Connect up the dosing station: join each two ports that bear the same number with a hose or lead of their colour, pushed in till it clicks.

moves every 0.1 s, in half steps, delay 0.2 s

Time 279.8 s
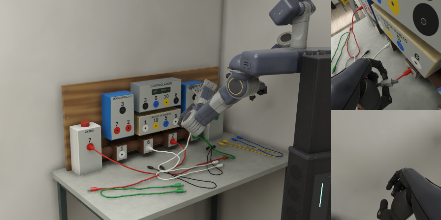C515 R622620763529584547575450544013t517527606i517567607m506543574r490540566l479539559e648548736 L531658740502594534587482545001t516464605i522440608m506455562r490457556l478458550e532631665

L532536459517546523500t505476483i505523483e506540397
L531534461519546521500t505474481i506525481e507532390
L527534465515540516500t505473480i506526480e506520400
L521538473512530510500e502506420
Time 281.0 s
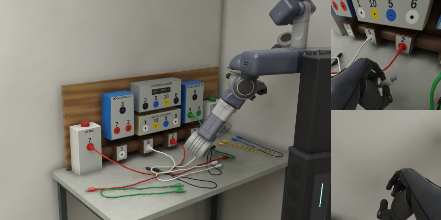C515 R622620763529583547575450544013t517527606i517567607m506543574r490540566l479539559e648548736 L541684728502586551600500496001t517463605i519440608m506454561r489456554l478457550e535641629

L501540498
L501534498
L501524498
L501514498t502489495i497512493
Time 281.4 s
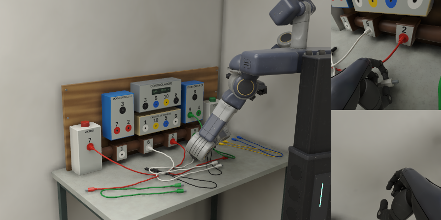C515 R622620763529584547575450544013t517527606i517567607m506543574r490540566l479539559e648548736 L540693728502586551600500496002t517464606i524441608m506454562r490456555l477457550e536642629

L501506498t501496498i498504498
Lt500501500i500499500
Lt500502500i501498500
Lt501503501i502497500
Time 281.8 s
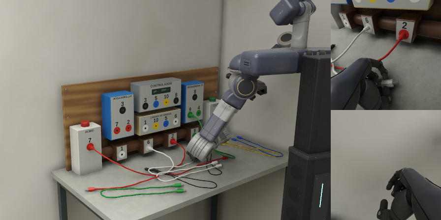C515 R622620763529583547575450544013t517527606i517567607m506543574r490540566l479539559e648548736 L541695728502586551600500496003t516465606i523440608m506454562r490456555l477457550e537642629

Lt500504501i501496500
Lt501505501i497496500m500501505r500502505l500501501
Lt501503500i496497500m500502507r501504506l501502503
Lt501502499i495499499m500500507r500502508l501502504
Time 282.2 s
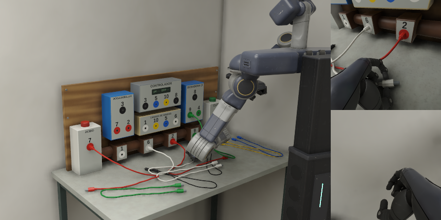C515 R622620763529584547575450544013t517527606i517567607m506543574r490540566l479539559e648548736 L541695728502586551600500496010t516470607i524435608m506455563r490457556l477458551e537642629

Li496500499m500500506r500501507l501502506
Lm500501505r500501507l500500504
Li498500500m500501504r500499509l500500503
L497500497t499505500i498496500r500498509
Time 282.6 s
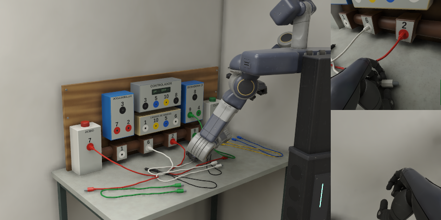C515 R622620763529584547575450544013t517527606i517567607m506543574r490540566l479539559e648548736 L541695728502586551600500496012t517472606i519434608m506456572r490461563l478460557e537642629

L497488497t498513502i497486500r500497507l501501502e490494499
L498474499t497517509i496478512r500498505l501500501e487492500
L501478498t499518516i498475518r500499503l501500501
L501490498t501525515i500477513r500500498l500500501
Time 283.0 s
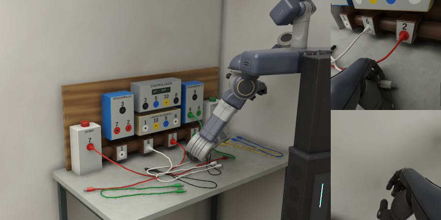C515 R621620764529584547575450544013t517527606i517567607m506543574r490540566l479539559e648548736 L540692728502586551600500496029t516483609i515421611m506456574r490459572l479460559e536641630

Lt501524507i501486504r500500496l500501501
Lt500516501i501491499
Lr500500498
Lr500500498
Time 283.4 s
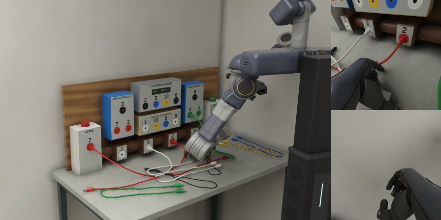C515 R622620763529583547575450544013t517527606i517567607m506543574r490540566l479539559e648548736 L541691728502586551600500496069t516511624i515396624m506456574r490459570l479461560e535641629

Lr500500498
Lr500500498
hold
Lr500501499
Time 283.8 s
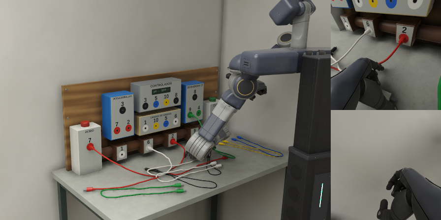C515 R621620763529583547575450544013t517527606i517567607m506543574r490540566l479539559e648548736 L540691728502586551600500496072t516512623i515394624m506456574r490459567l479461560e535641629

hold
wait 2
L503498497500502500500t499496501i500501500
L503494497500514500500t499492502i500504501r500500499
L502490494500526500500t500479504i500518504m500500498r500500497l500499498
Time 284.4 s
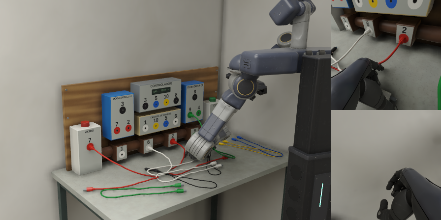C515 R622620763529583547575450544013t517527606i517567607m506543574r490540566l479539559e648548736 L541691728503586551600500495071t515511623i515395624m506456574r490460567l479461560e535641629

L501492493500530500500t500493502i500511503m500500501r500500499l500500499
L502496491500532500500t501484502i501521503m500500498r500499498l500500498
L504498493500532500500t500507497i500496498m500500501r500500501l500500501
L504498493500532500500t500506498i500495498m500500501
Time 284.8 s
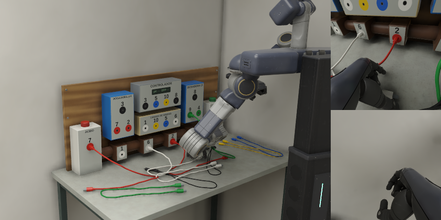C515 R621620763529583547575450544013t517527606i517567607m506543574r490540566l479539559e648548736 L541690727513586549597500474048t515497627i515411628m506456573r490460565l478461558e527634625

L504498493500532500500t499507498i499492498r500500502e458456493
L504498493500532500500t500499499i500501499
L504498495500532500500
L504498495500532500500t500497500i500503499
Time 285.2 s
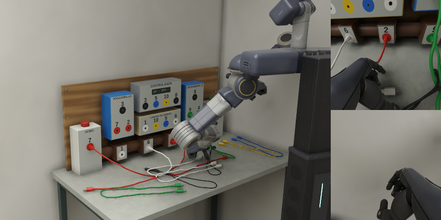C515 R621620763529583547575450544013t517527606i517567607m506543574r490540566l479539559e648548736 L542690725525586545588500452053t515500625i515407626m506456574r490460566l478461559e519625622

L504500493499532502500t500497498i500503496
L502498494500530500500t500489499i500509501m500500499r500500499
L504500498500518500500t501472498i502526497m500500497r500500497l501500498
L504504501t500500498i500503492m499500500r499500500l501500500
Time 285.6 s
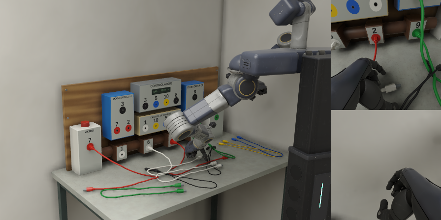C515 R621620763529583547575450544013t517527606i517567607m506543574r490540566l479539559e648548736 L543690724534586537574500433045t515494623i515413623m506456574r490460566l478461559e512616622

L506508502t500505493i500495492m500500501r500500501
L504508501t499509490i498489493
L504506501t499502493i499499493
L504506501t500497491i500503492
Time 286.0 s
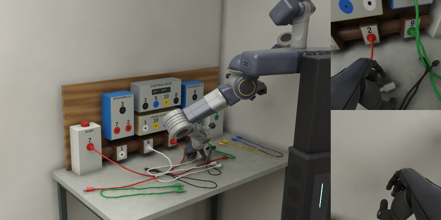C515 R621620763529583547575450544013t517527606i517567607m506543574r490540566l479539559e648548736 L543691725535586536572500431037t515489618i515417616m506456574r490460566l479461559e512617623

L504508501t501494492i501504493
L504508501t500494496i500504500
L504508501t501484496i502514498m500500498r500500498l500500498e501502508
L504508501t501497498i501504499m500500501r499500500l500501500
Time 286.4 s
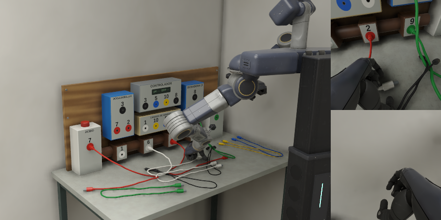C515 R621620763529583547574450544013t517527606i517567607m506543574r490540566l479539559e648548736 L544693725535586536572500431030t516484608i516422609m506456574r490460566l479461559e513618623

L503508500m500500501l500500501
L501508498t501501500i500499500r500500501
hold
Lt499499499i500503499
